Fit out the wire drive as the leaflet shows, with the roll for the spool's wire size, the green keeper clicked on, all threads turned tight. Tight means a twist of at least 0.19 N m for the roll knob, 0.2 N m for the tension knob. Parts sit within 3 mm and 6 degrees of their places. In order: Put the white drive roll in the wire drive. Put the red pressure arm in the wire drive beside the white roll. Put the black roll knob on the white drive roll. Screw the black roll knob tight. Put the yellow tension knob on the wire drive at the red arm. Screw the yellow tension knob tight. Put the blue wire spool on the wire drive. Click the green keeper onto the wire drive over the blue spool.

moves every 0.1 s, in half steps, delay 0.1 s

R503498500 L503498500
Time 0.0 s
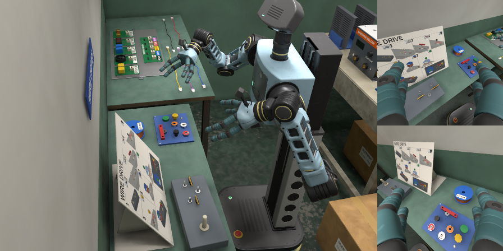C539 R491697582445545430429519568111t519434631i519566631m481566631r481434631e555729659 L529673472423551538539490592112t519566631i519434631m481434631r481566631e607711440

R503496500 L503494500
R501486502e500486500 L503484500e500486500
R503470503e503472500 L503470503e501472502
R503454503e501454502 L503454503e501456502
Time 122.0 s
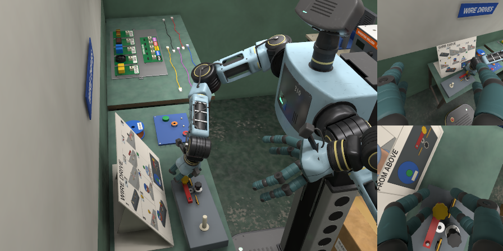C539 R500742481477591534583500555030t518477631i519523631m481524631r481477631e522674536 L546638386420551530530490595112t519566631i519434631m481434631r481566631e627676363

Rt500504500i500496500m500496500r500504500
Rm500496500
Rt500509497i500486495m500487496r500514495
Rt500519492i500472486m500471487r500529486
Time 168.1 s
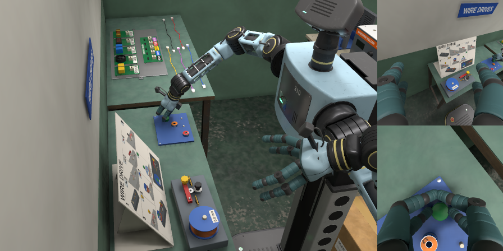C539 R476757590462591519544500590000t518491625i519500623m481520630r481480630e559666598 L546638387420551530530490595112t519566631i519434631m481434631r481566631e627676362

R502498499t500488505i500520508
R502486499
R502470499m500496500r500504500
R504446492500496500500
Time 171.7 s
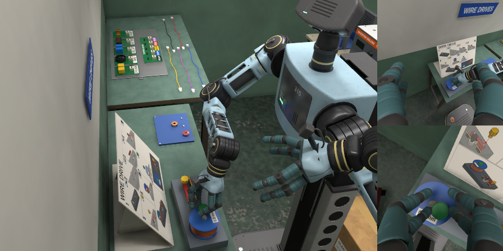C539 R515732433469591473433500574023t518480631i519520631m481521631r481478631e530687526 L546638386420551530529490595112t519566631i519434631m481434631r481566631e627676363

Rr500515495
R503500497498498501500
Rm500486495
Rr500515495
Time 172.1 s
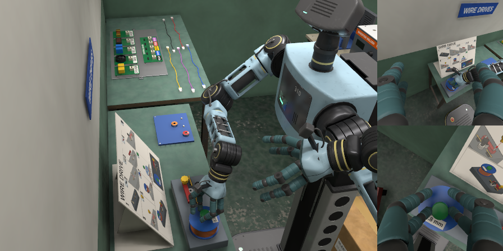C539 R516733429469591472432500573023t518480631i519520631m481521631r481478631e531687521 L546638386420551530530490595112t519566631i519434631m481434631r481566631e627676362

hold
R501500502r500516495
hold
Rm500485495
R501504504
R502510506r500517494
R502518506
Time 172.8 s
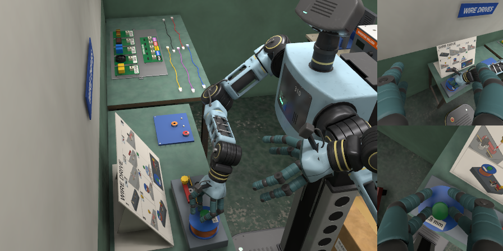C539 R516733429469591471432500573023t518480631i519520631m481521631r481479631e531687522 L546638386420551530530490595112t519566631i519434631m481434631r481566631e627676362

R503520503
R503520503m500484495
R501514502
Rr500518494
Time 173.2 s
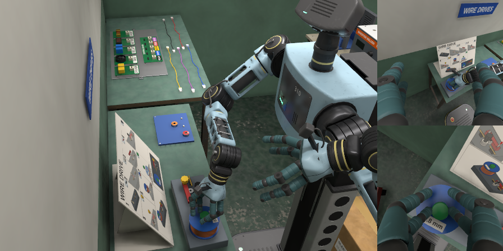C539 R516736429469591471432500573023t518480631i519520631m481521631r481479631e532688522 L546638386420551530530490595112t519566631i519434631m481434631r481566631e627676362

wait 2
Rm500483494
Rr500518494
hold
Rt500490500i500509500m500493496r500508496
Rm500494496r500507496
Ri500508500m500496497r500505496
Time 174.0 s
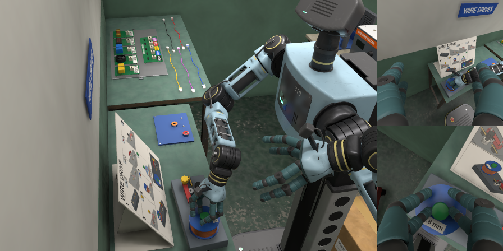C539 R516737429469591471432500573027t518478631i519521631m481522631r481479631e532689522 L546638386420551530530490595112t519566631i519434631m481434631r481566631e627676362

Rm500497498r500504497
Rm500498498r500502498
Rm500499499r500501499
Rm500500499r500499500
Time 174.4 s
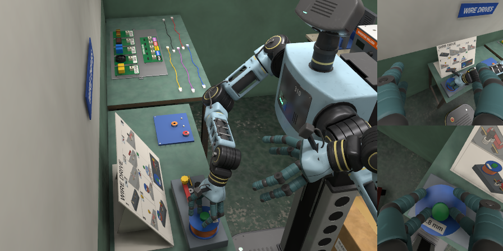C539 R516737429469591471432500573042t518470631i519529631m481523629r481478629e533689522 L546638386420551530530490595112t519566631i519434631m481434631r481566631e627676362

Rm500501501r500499501
Rm500502501r500498501
Rm500503502r500496502
R503494503m500505501r500495501
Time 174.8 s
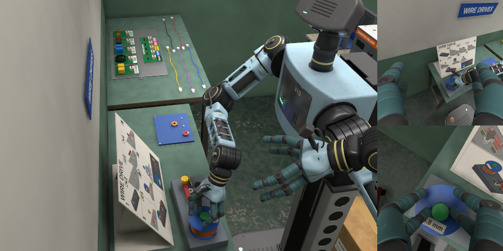C539 R516737429469591471432500573043t518470631i519529631m481524629r481476629e533689522 L546638386420551530530490595112t519566631i519434631m481434631r481566631e627676362

R503488503m500504501r500495501
R503480503m500503501
R501474502
R500474503
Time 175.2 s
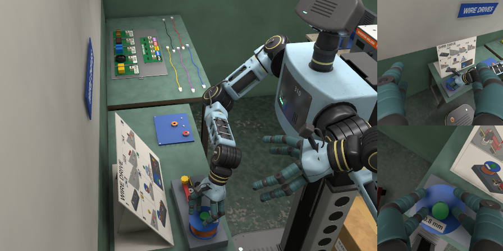C539 R516736429469590471432500573043t518470631i519529631m481528631r481472631e532689522 L546638386420551530530490595112t519566631i519434631m481434631r481566631e627676362

hold
hold
R503496503
hold
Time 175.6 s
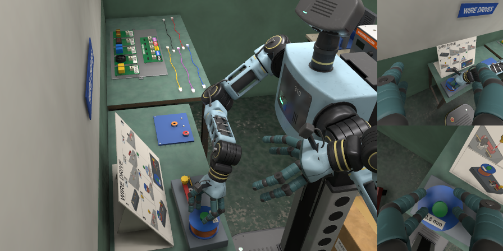C539 R516733430469590471432500573043t518470631i519529631m481529631r481471631e532688522 L546638386420551530530490595112t519566631i519434631m481434631r481566631e627676362

hold
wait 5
Rt500512500i500488500m500488500r500511500
hold
Rt500512500i500487500m500487500r500511500
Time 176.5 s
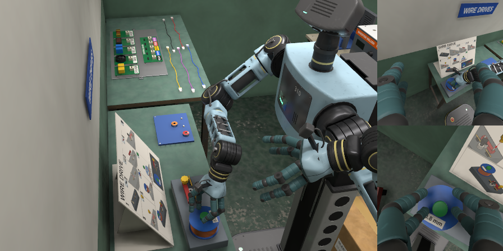C539 R516733430469591471432500573032t518476631i519525632m481525632r481475631e532688522 L546638386420551530530490595112t519566631i519434631m481434631r481566631e627676362

Rt500510500i500492500m500492500r500511500
Rt500511496i500482493m500482493r500516494
Rt500504500i500495500m500495500r500503500
Rt500507497i500488495m500488495r500511496
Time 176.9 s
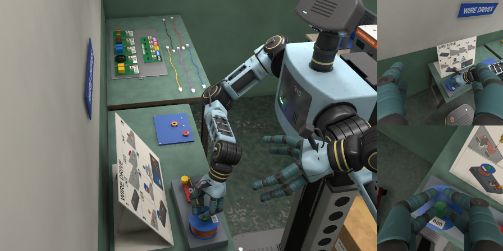C539 R516733430469591471432500573003t518490629i519509629m481509629r481490629e532688522 L546638386420551530530490595112t519566631i519434631m481434631r481566631e627676362

Rt500520489i500472481m500472481r500528482
Rt500503499i500494498m500494498r500505499
Rt500506498i500489495m500488495r500511495
Rt500494502i500506502m500505502r500495502
Rt500497501i500503501m500502501r500498501
Rt500496502i500508503m500507502r500495502
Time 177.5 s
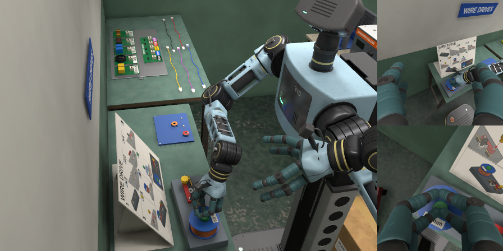C539 R516733430469591471432500573000t518492629i519505628m481505629r481493629e532688522 L546638386420551530530490595112t519566631i519434631m481434631r481566631e627676362

R501500502m500505502
Ri500504502
Rr500499501
hold
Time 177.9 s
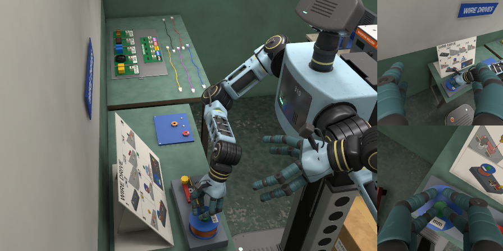C539 R516733430469591471432500573008t518488631i519512631m481512631r481488631e532688522 L546638386420551530530490595112t519566631i519434631m481434631r481566631e627676362

Rt500501500i500499500m500499500
Rr500501500
R500502503
R500510503
R503518503
R503522503e503502500
R503524503e503502500
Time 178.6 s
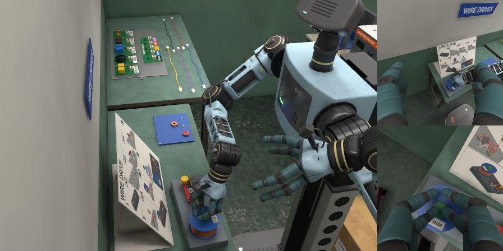C539 R516734430469590471432500573006t518489631i519511631m481511631r481489631e532688522 L546638386420551530530490595112t519566631i519434631m481434631r481566631e627676362

R501532504m500500501e503504500
R501534504m500500501r500499501
hold
R501526504
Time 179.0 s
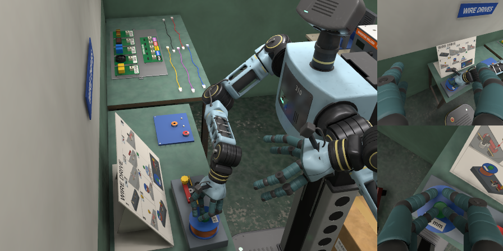C539 R516734429468590471432500573006t518489631i519511631m481511630r481490630e532687522 L546638387420551530530490595112t519566631i519434631m481434631r481566631e627676363

R501516504r500498502
R501504504
R501492504r500498503
R501488504
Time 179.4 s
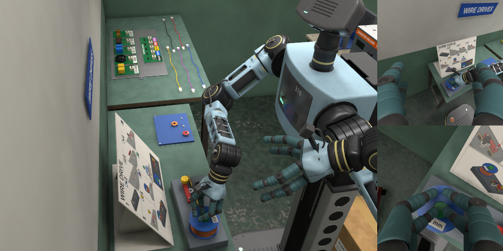C539 R516734429469591472432499573006t518489631i519511631m481511631r481490630e532688522 L546638386420551530530490595112t519566631i519434631m481434631r481566631e627676363

R501488504m500500501r500498502
R503490503r500498501
Rr500500499
Rm500500499
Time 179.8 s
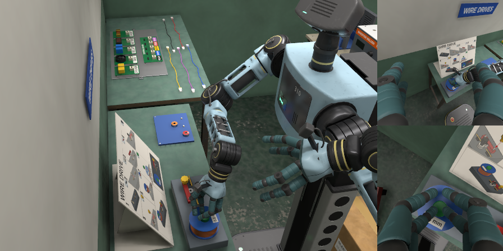C539 R516733430469591471432500573006t518489631i519511631m481511632r481488633e531687522 L546638386420551530530490595112t519566631i519434631m481434631r481566631e627676362

hold
Rr500501499
R503490503t500488500i500512500m500512500r500489499
R503474503t500476500i500524500m500524500r500477500
R507452502t500467500i500534500m500534500r500466500
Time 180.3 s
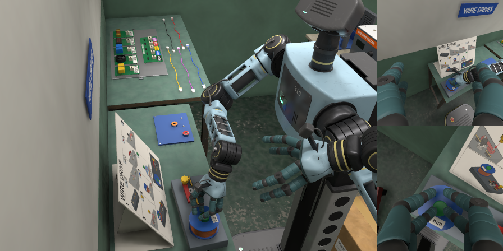C539 R516732430469591471432500573017t518483631i519516631m481516631r481484631e531687522 L546638386420551530530490595112t519566631i519434631m481434631r481566631e627676363

R514430504t500474500i500528500m500528500r500472500
R536420507e487478493
R567424513e491484492
R588440517e498494488
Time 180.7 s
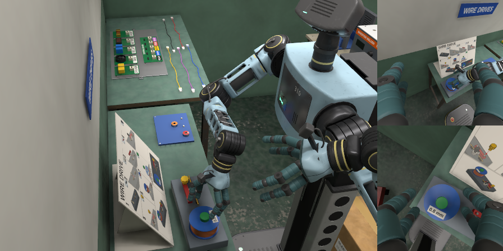C539 R519722430469590471432500573077t518453631i519546632m481546632r481454632e530685522 L546638386420551530530490595112t519566631i519434631m481434631r481566631e627676363

R598462519e507506487
R591480517e511510488
R574492515
R552496510
